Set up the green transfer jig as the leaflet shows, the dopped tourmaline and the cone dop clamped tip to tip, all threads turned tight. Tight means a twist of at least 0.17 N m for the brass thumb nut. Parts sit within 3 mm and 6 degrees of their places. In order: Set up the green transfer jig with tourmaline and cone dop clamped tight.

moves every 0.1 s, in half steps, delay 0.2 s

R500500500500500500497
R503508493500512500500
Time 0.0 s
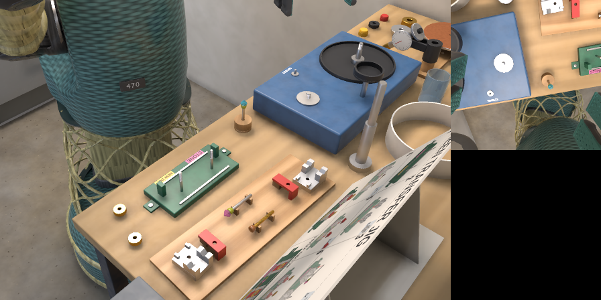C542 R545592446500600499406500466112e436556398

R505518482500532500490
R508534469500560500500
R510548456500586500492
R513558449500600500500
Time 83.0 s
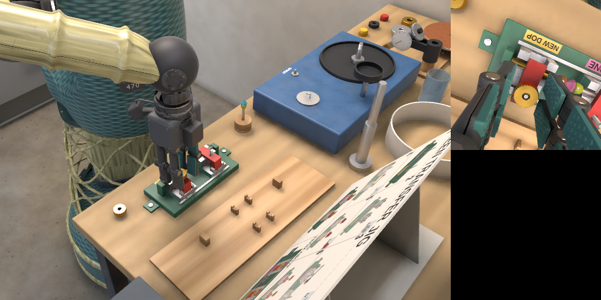C542 R484654403500600500548500588031e371559385

R500500500500394500500
R501500502500396500500
R501502502500396500500
R500502500500394500500
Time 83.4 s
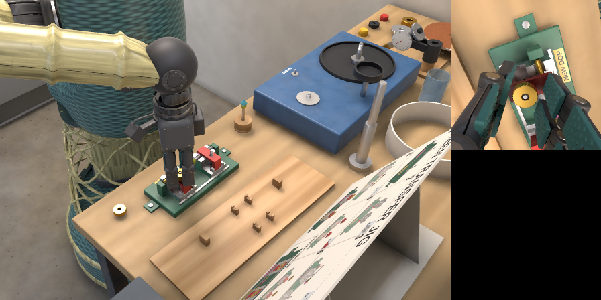C542 R484654403500600500470500595031e369569379

R500500500500396500500e498546478
R501500502500394500500
R500502500500394500500
R500500500500394500500
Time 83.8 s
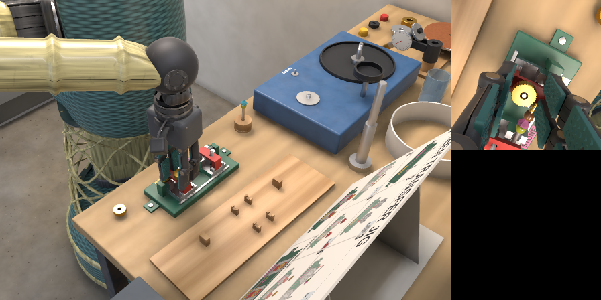C542 R484654403500600500416500554031e368578375

R501500502500398500500
R501500502500412500500
R501502502500432500479
R500500500500460500500e500520493
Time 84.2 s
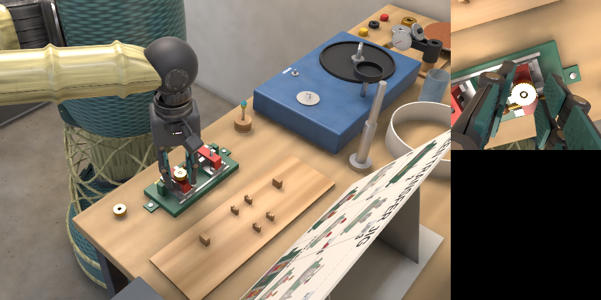C542 R484654403500600500405500469031e368586371

R500500500500486500500
hold
R497500499500506500500
R497500499501542502500
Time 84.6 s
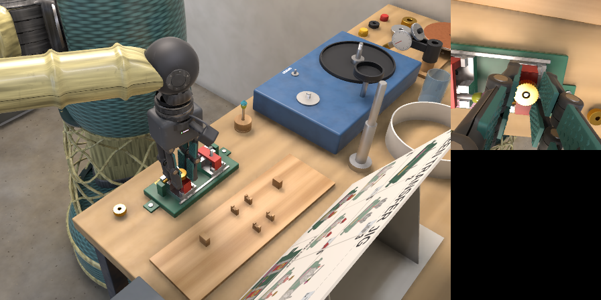C542 R484655403500600500421500439021e368590370

R497500499501584502500
R497500499499604503500
R497500499499608503500e500464514
R497500499499608503500
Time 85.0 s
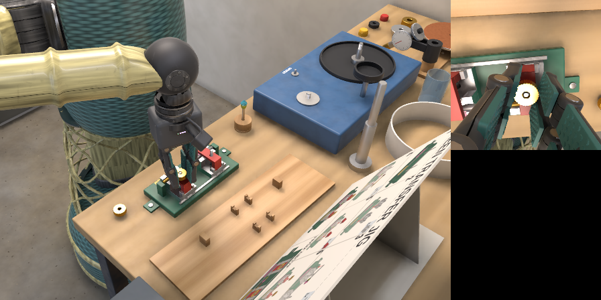C542 R484655403501600500406501466021e368587371

R497500499499608503500
R497500499499610503500
R497500499499610503500e502458518
R497500499501610502500
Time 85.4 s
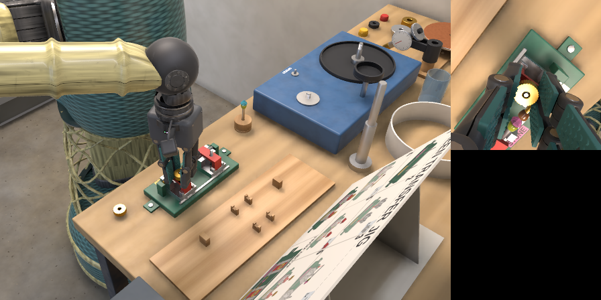C542 R484655403501600500410501544021e368579374

R497498499501610502500
R496498500499610503500
R496498500499608503500
R496498500501610502500e510454527
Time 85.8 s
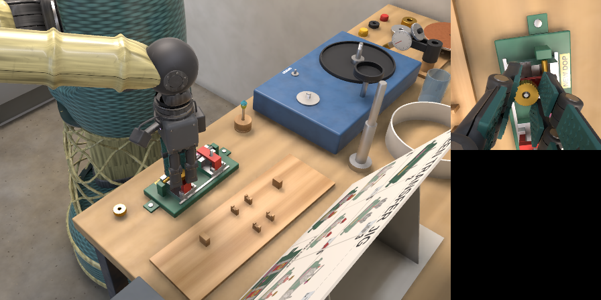C542 R484655403501600500469500595021e369570379

R496498500501610502500
R497498502501610502500
R498498501501612502500
R498498501501608502500
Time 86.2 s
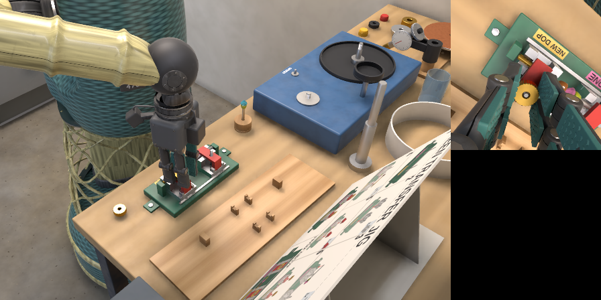C542 R484655403501600500547500588021e371560384

R498498501501590502500
R498498501501572502500
R498498501501558502500
R498498501501550502500
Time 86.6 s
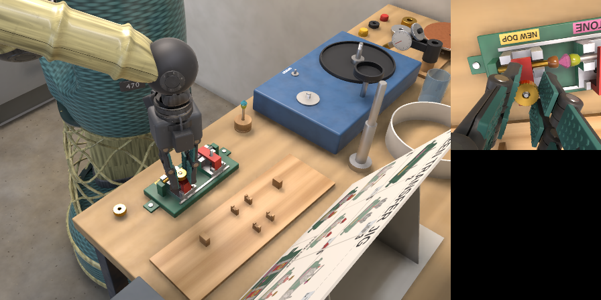C542 R484655403501600500595499532021e374549392

R498498501501548502500
R498498501501544502500e509480518
R498498501500532500500
R498496501500524500500
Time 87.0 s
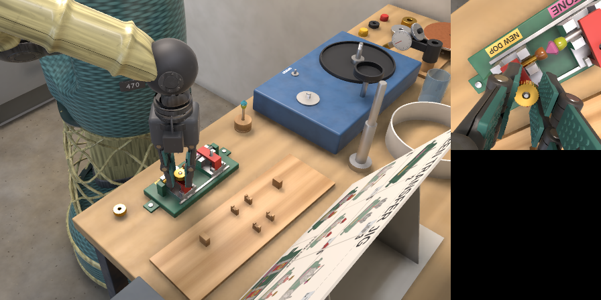C542 R484655403500600500600500495021e376543397

R500496500499518503500
R500496500499516503500
R500496500500518500500
R498496501500518500500
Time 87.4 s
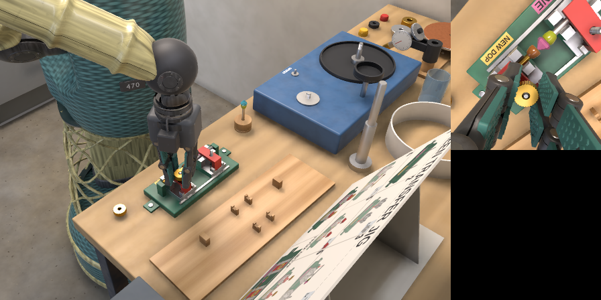C542 R484655403501600500598499478020e378540399

R498496501500522500500
R500496500501522502500
R500496500501514502500
hold
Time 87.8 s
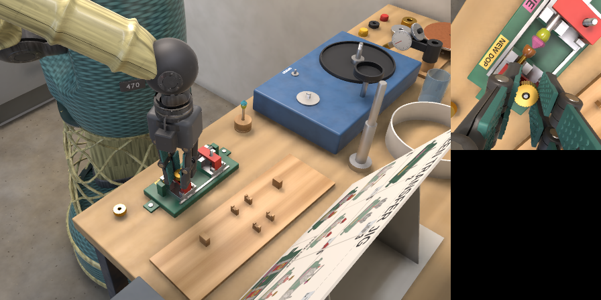C542 R484655403500600500594500465020e379538401

hold
R500496500500502500514
hold
hold
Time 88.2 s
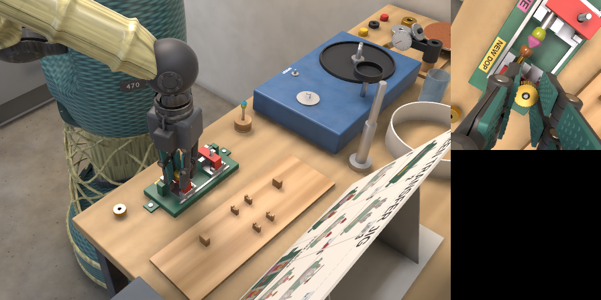C542 R484655403500600500592500460020e379537402

hold
R498496501
R498476501500498500500
R494462499500486500504
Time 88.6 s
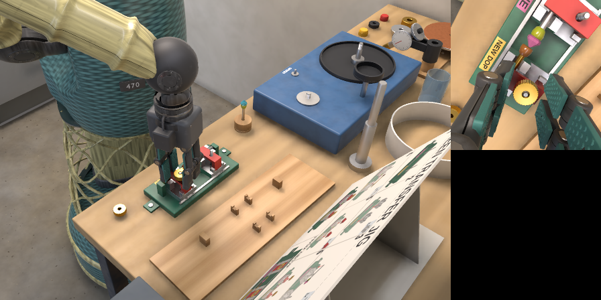C542 R484655403500600500591500459034e379537402

R481464493500454500500
R467476485500422500508
R460488483500406500500
R459496484500400500504
